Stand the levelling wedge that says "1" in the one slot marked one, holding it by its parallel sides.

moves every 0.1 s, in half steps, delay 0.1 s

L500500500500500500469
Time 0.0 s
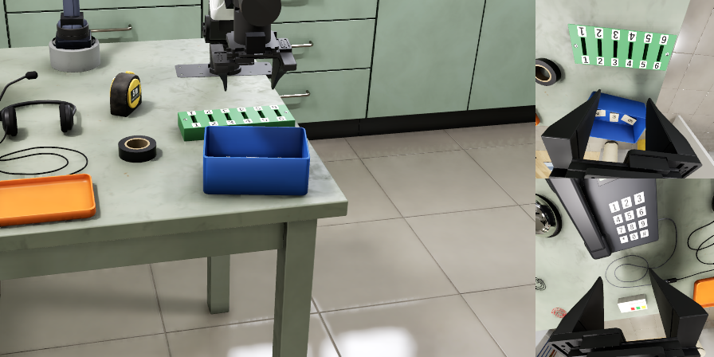C529 R350631541501600502598499518075 L495633568499600501598501519075

L500504487499492502500
L502508468496480502500
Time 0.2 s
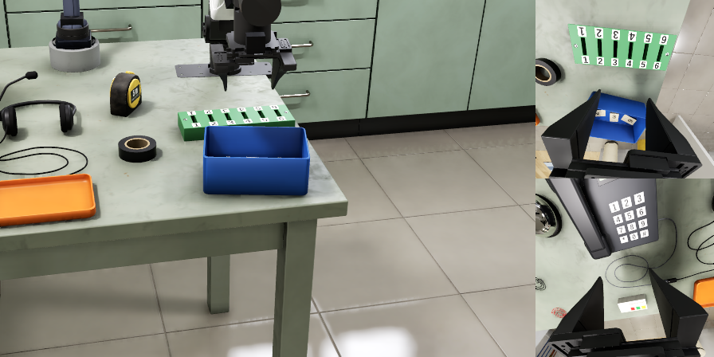C529 R350631541501600502598499518075 L494633568499600501598501519053

L502514443495468503500
L506518418491458505500
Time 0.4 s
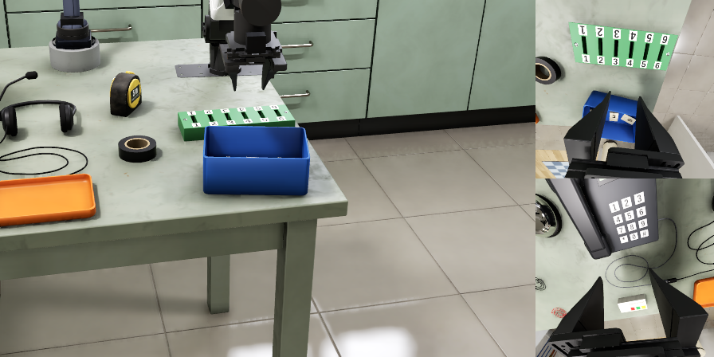C529 R350631541501600502598499518075 L495633566499600500597501522044

L508522407491452505500
L508524409492450507500
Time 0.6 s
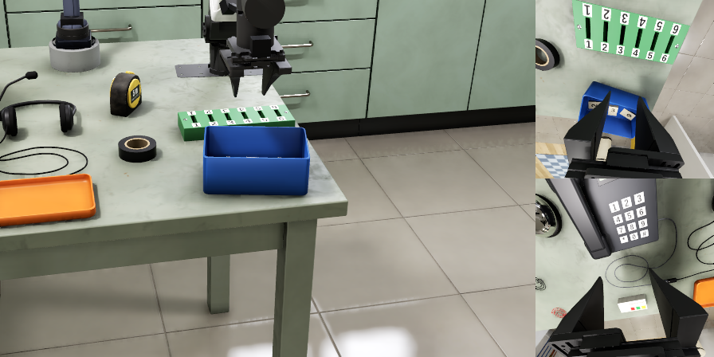C529 R350631541501600502598499518075 L495633561498600497596502529044

L509524408493450505500
L509524408493452505500
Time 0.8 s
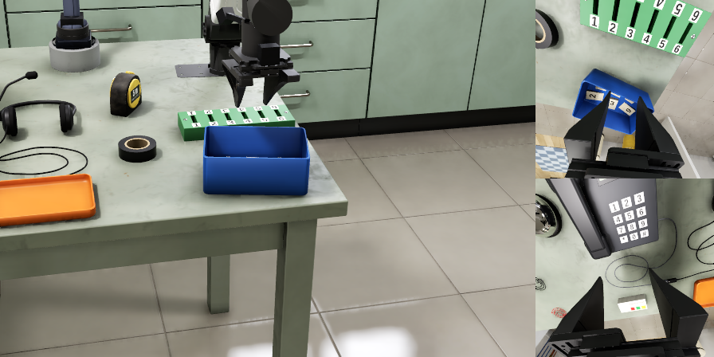C529 R350631541501600502598499518075 L496635554498600494592504539044

L509524415493458505500
L509524428493468505500
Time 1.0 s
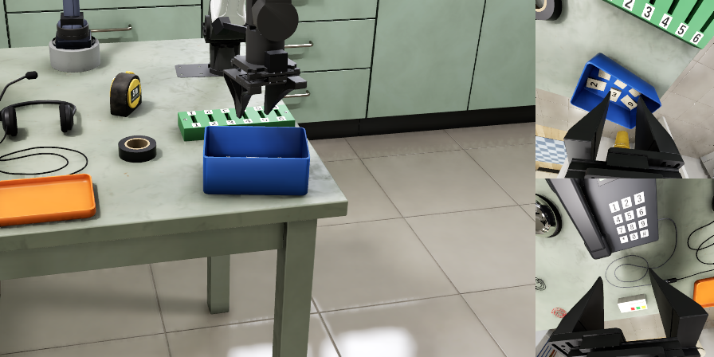C529 R350631541501600502598499518075 L497636546499600491588506548044

L506522451496478505500
L504516473
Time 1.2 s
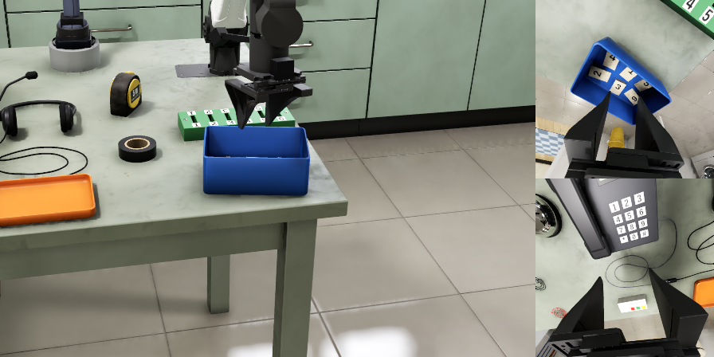C529 R350631541501600502598499518075 L498637539499599487584508554044

hold
hold
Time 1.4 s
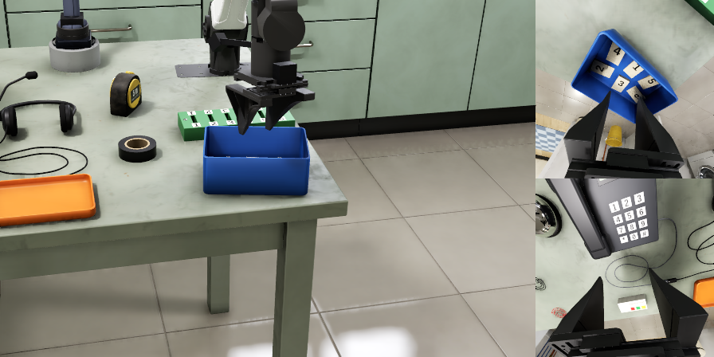C529 R350631541501600502598499518075 L498638538499599486583508555044

L502510501505498504500
L502514507504512501500
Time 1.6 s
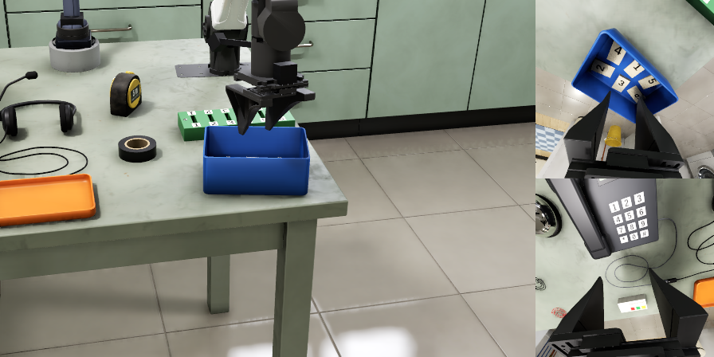C529 R350631541501600502598499518075 L498637538499599487582508556044

L503516512506528499500
L501514521506542499500
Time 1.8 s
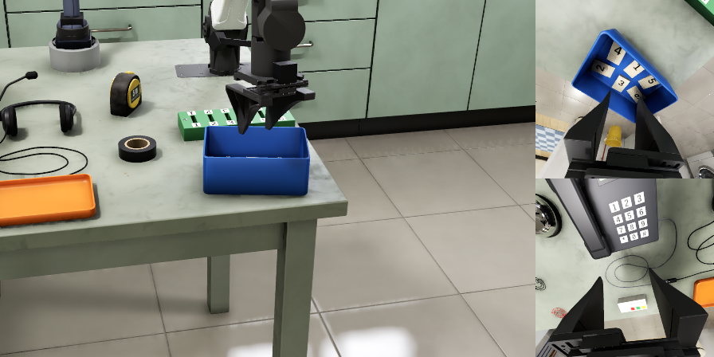C529 R350631541501600502598499518075 L498637538499599487583508555044

L499510527507552498500
L498504529505556497500
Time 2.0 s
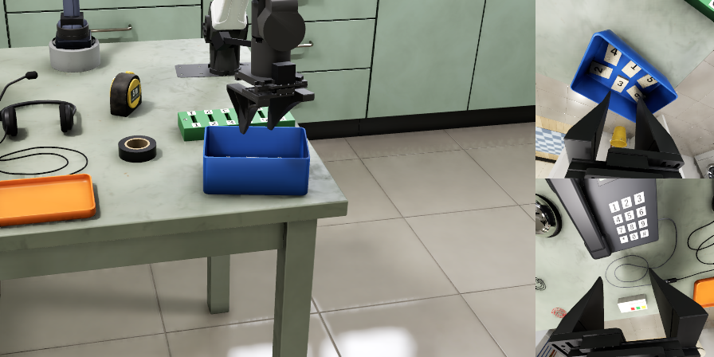C529 R350631541501600502598499518075 L498638539499599488588507548044

L497490526501558496500
L497484520499558494500
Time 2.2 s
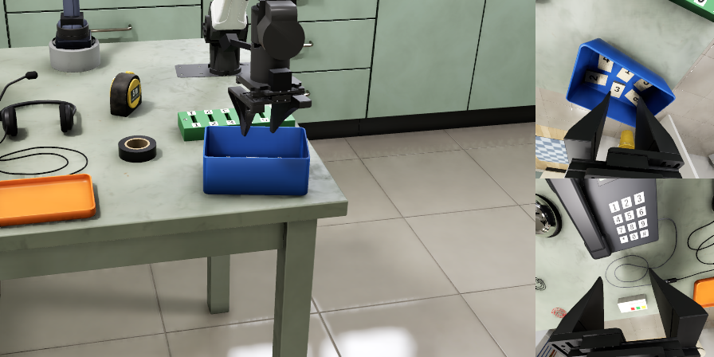C529 R350631541501600502598499518075 L499640541498600491592505538044

L499482514496558492500
L501486508495554491500
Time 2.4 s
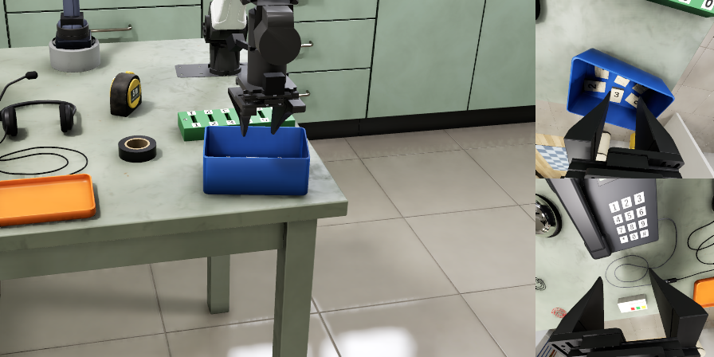C529 R350631541501600502598499518075 L498641543498600493597504523044

L505498507496548492500
L506506505498536493500
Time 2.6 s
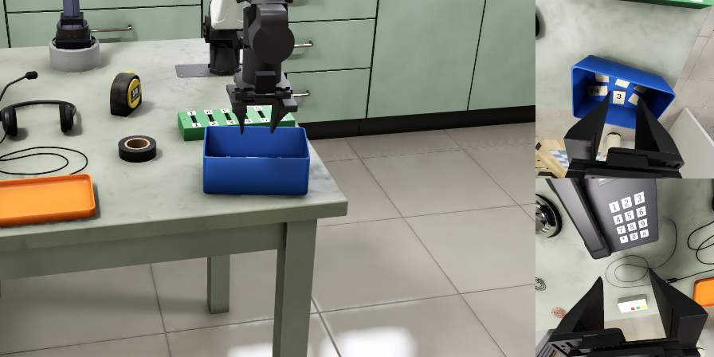C529 R350631541501600502598499518075 L498641544498600493599503515044

L505508504
L504502501497514495500
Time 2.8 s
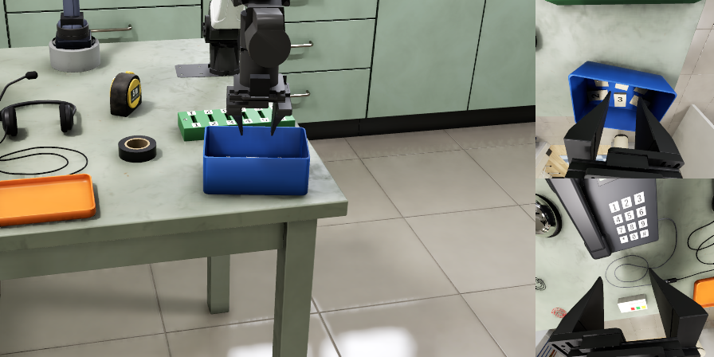C529 R350631541501600502598499518075 L498643545498600495600502506044

hold
hold
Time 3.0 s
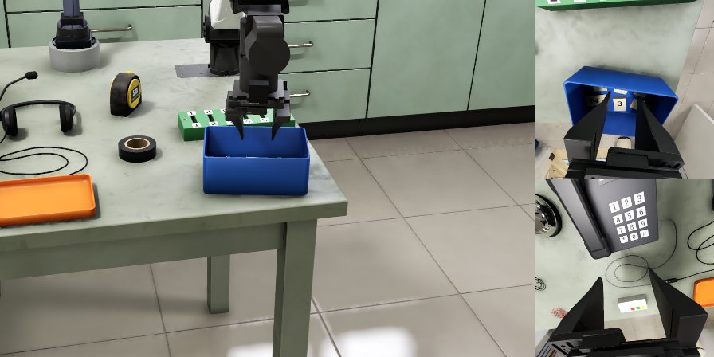C529 R350631541501600502598499518075 L499644546498600496600502504044

hold
L495506491494506501500
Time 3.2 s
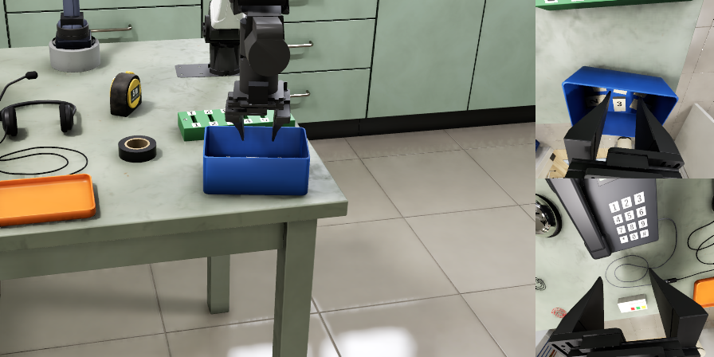C529 R350631541501600502598499518075 L499644545498600496600502504044

L490532490496506502500
L488554493499506504500
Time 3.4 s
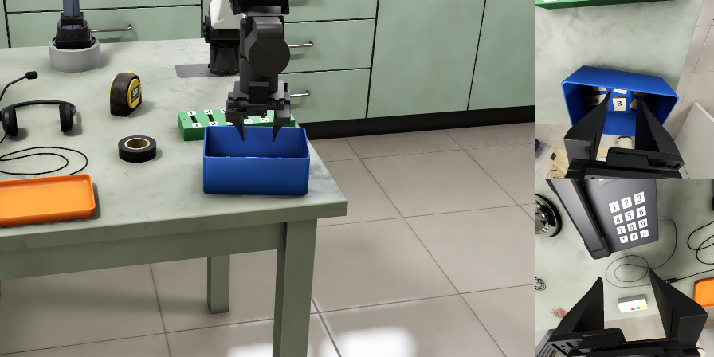C529 R350631541501600502598499518075 L499645545498600495600502504044

L485568496501508506500
L487566497503508505500
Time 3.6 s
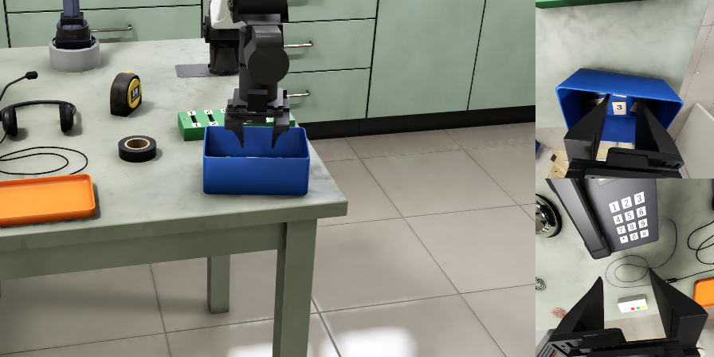C529 R350631541501600502598499518075 L499649546498600496600502503044

L488560498503506505500
L489552501
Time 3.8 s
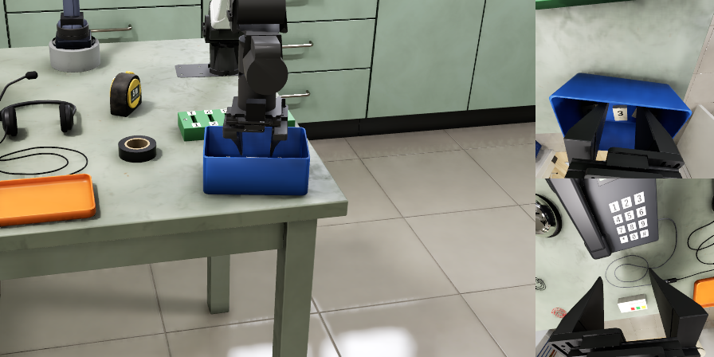C529 R350631541501600502598499518075 L498652546497600497600503502044

L489546504506504505500
L489538507
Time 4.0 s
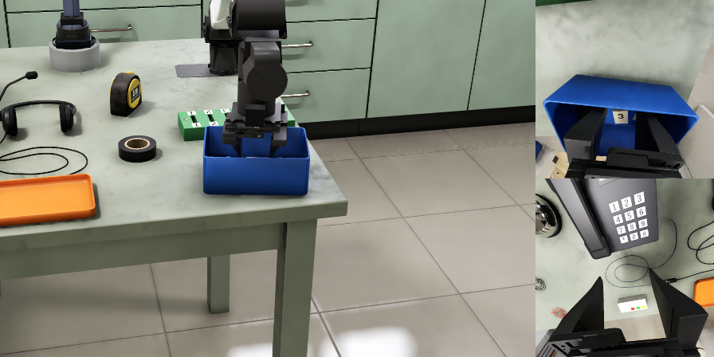C529 R350631541501600502598499518075 L498655546496600497600504502044

hold
hold
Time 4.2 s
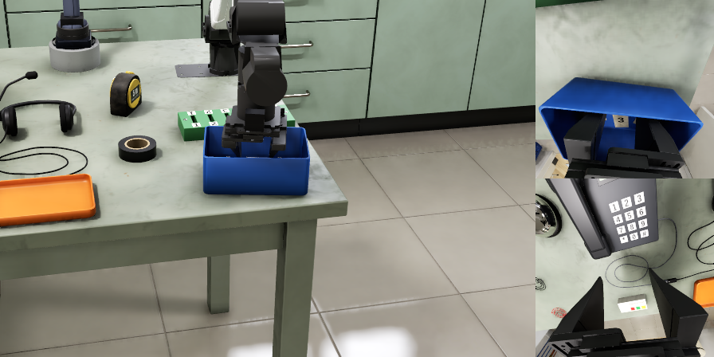C529 R350631541501600502598499518075 L498655546496600497600504502044

hold
L495524506506504499500
L499526507507504498493
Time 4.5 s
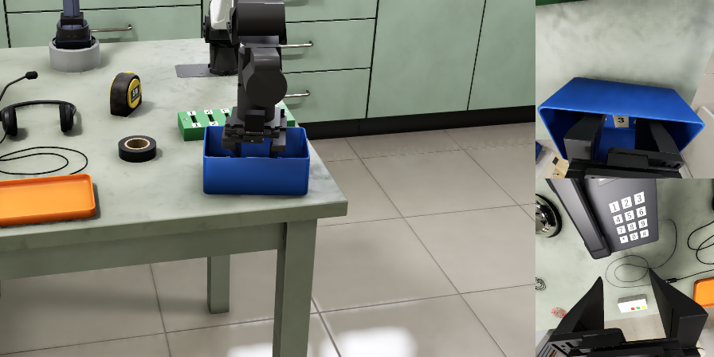C529 R350631541501600502598499518075 L498656546496600497600504502044

L501526508
hold
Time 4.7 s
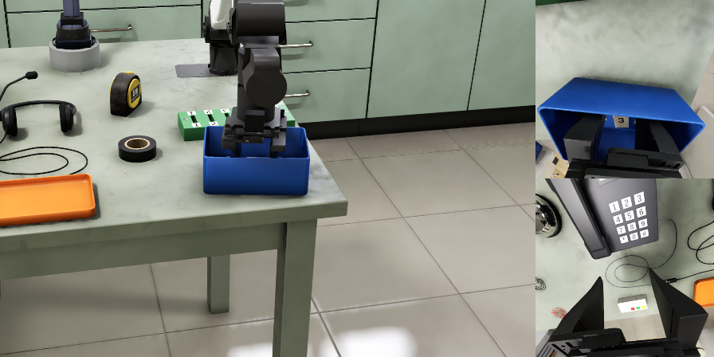C529 R350631541501600502598499518075 L498656546496600497600504502037

L501526508507504498493
hold
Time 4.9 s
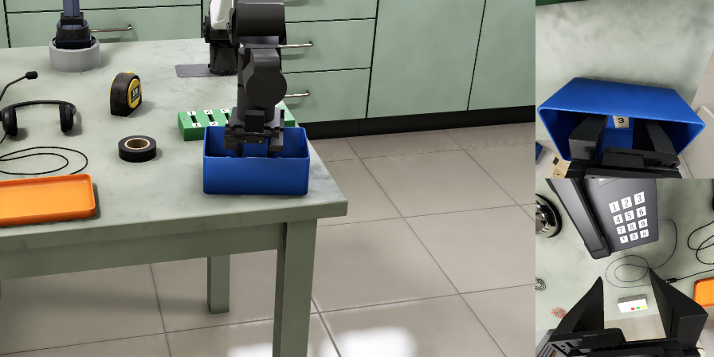C529 R350631541501600502598499518075 L498656546496600497600504501030

L499524507507504498493
L499524507
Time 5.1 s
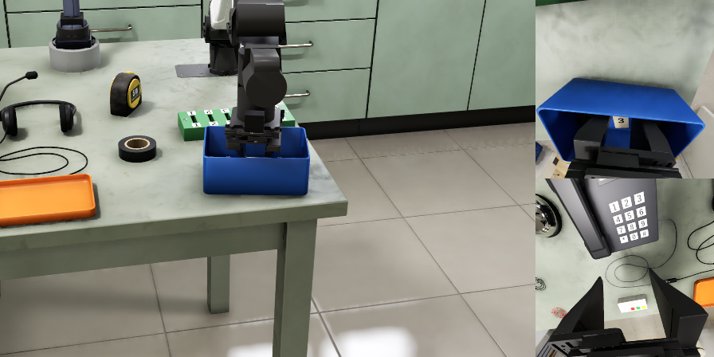C529 R350631541501600502598499518075 L498656546497600497600503501027

L499524507506502499493
hold
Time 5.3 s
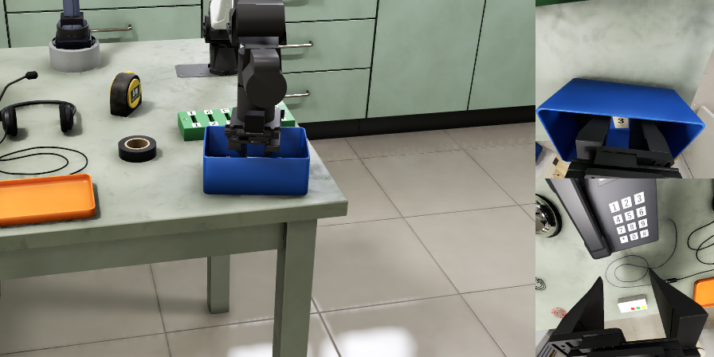C529 R350631541501600502598499518075 L498656546497600497600503501027

hold
L496494512512502502504
L494464513514502501500
L493424505507502501500
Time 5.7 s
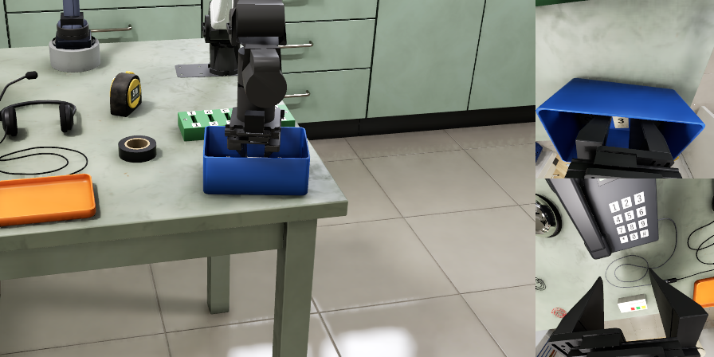C529 R350631541501600502598499518075 L498656546497600498600503501027

L494390495494502498500
L495372491483500496500
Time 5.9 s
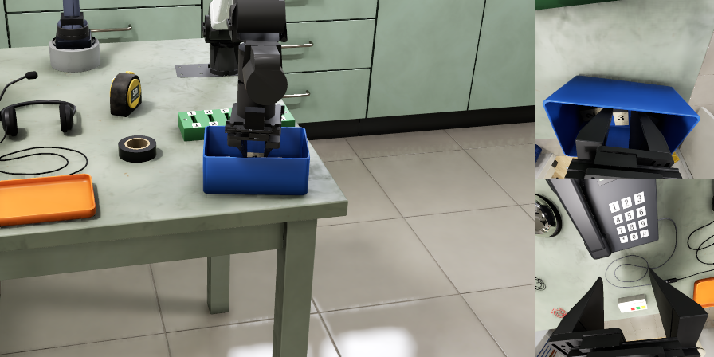C529 R350631541501600502598499518075 L498652545496600499600504501027

L494368495474496494500
L488376511475486496500
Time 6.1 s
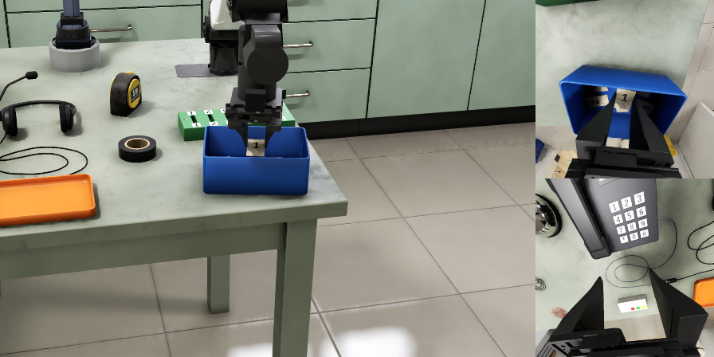C529 R350631541501600502598499518075 L498645544497600496600503501027

L484390530478474495500
L476424550487462497500
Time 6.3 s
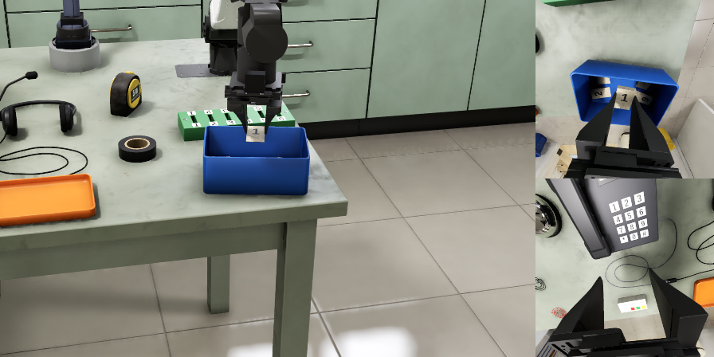C529 R350631541501600502598499518075 L498636544498599489600502503027

L471468569499452502500
L468502572506448502500
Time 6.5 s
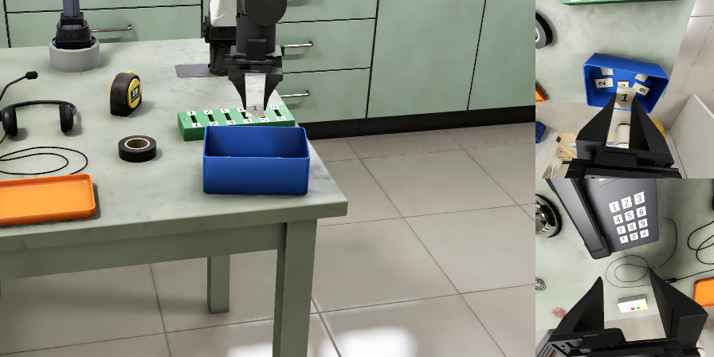C529 R350631541501600502598499518075 L497630546499599485600502508027

L471518569506446502500
L472524564503444502500
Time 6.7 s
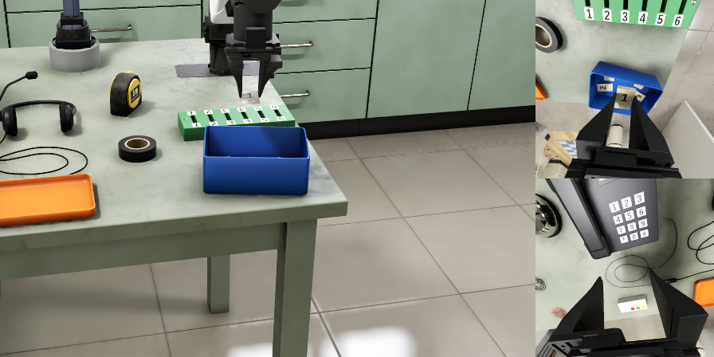C529 R350631541501600502598499518075 L494630555499599489598503521027

L475524560496444502500
L477530558494444501500
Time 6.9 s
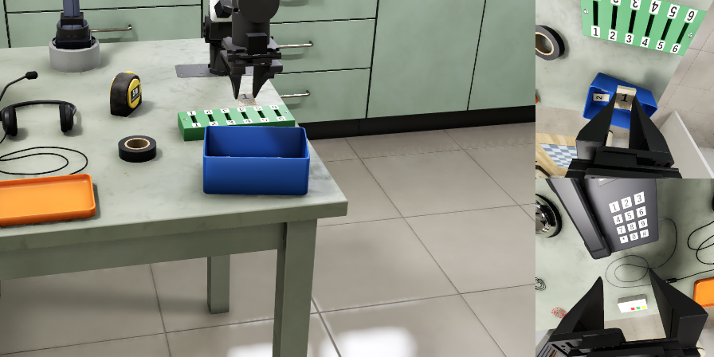C529 R350631541501600502598499518075 L492633561499600493594503533027

L478538557493442499500
L482546555493444499500
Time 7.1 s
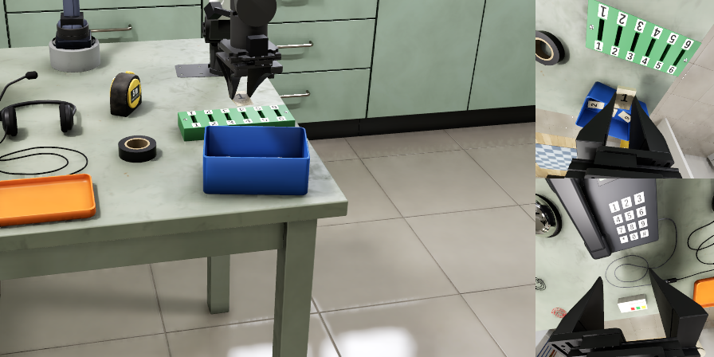C529 R350631541501600502598499518075 L490635565499600494591503541027

L485554554494444501500
L489556550496452499500
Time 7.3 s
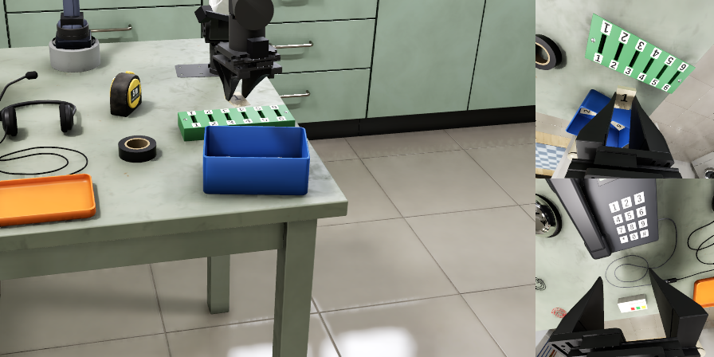C529 R350631541501600502598499518075 L489639571499600495586503552027

L492554542496460499500
L498544532496472499500
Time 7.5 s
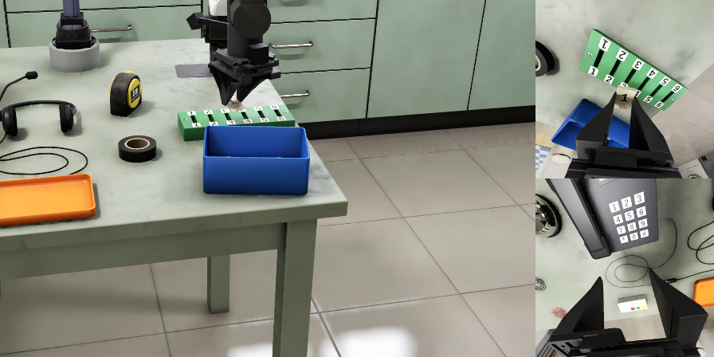C529 R350631541501600502598499518075 L487644577499600497579502561027

L502532520497482498500
L505516507
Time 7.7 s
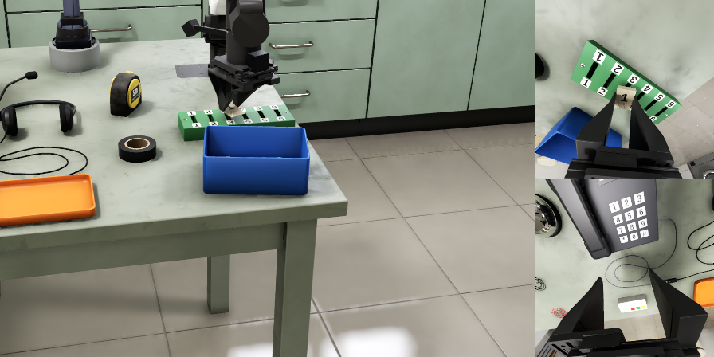C529 R350631541501600502598499518075 L486648581499600499575501566027

L505504497494494498500
hold
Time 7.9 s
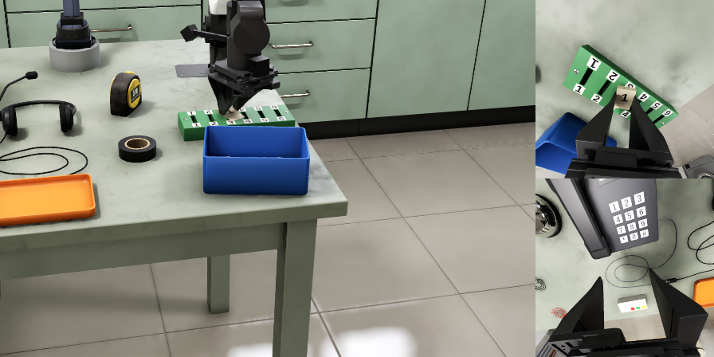C529 R350631541501600502598499518075 L486650583499600500573501568027

hold
L505498497494496498513
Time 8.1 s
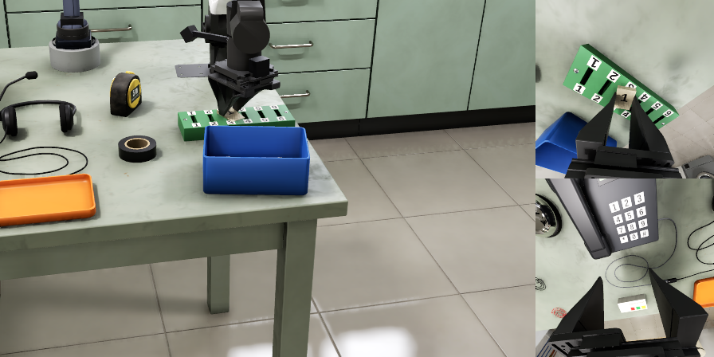C529 R350631541501600502598499518075 L486650582499600499573501569027

hold
hold
